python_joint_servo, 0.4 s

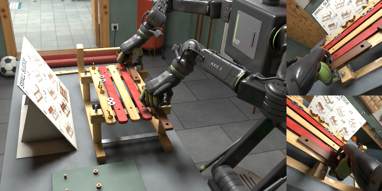R joints 86 47 -88 115 52 -78 71, 506 -163 147, 0 -1 -100, 100 0 0, 11, tips 18 28 106, 18 65 107, 7 43 65, -10 40 59, -21 40 53. L joints 78 48 -78 117 50 -82 68, 497 163 146, 0 0 -100, -100 1 0, 11, tips 18 -28 107, 18 -64 108, 6 -44 68, -9 -40 60, -21 -40 54. Torso joints 398. Base. Camera 796 1018 703, -25 -83 -49, -96 26 4
right.servo_j([1.503, 0.827, -1.531, 2.007, 0.915, -1.353, 1.236])
right.gripper.move(0.011)
right.move_thumb(0.018, 0.028, 0.106)
right.move_index(0.018, 0.065, 0.107)
right.move_middle(0.007, 0.043, 0.065)
right.move_ring(-0.010, 0.040, 0.059)
right.move_little(-0.021, 0.040, 0.053)
left.servo_j([1.356, 0.839, -1.357, 2.046, 0.871, -1.423, 1.185])
left.gripper.move(0.011)
left.move_thumb(0.018, -0.028, 0.107)
left.move_index(0.018, -0.064, 0.108)
left.move_middle(0.006, -0.044, 0.068)
left.move_ring(-0.009, -0.040, 0.060)
left.move_little(-0.021, -0.040, 0.054)
torso.move(0.398)
base.move(0.000, 0.000, 0.000)

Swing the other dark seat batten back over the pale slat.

right.servo_j([1.575, 0.830, -1.501, 2.001, 1.008, -1.379, 1.178])
right.gripper.move(0.000)
right.move_thumb(0.018, 0.036, 0.103)
right.move_index(0.019, 0.058, 0.104)
right.move_middle(0.007, 0.044, 0.063)
right.move_ring(-0.010, 0.042, 0.056)
right.move_little(-0.021, 0.041, 0.051)
left.servo_j([1.408, 0.836, -1.300, 2.040, 0.955, -1.467, 1.125])
left.gripper.move(0.000)
left.move_thumb(0.018, -0.035, 0.103)
left.move_index(0.020, -0.055, 0.104)
left.move_middle(0.006, -0.044, 0.064)
left.move_ring(-0.009, -0.041, 0.058)
left.move_little(-0.021, -0.040, 0.053)
torso.move(0.400)
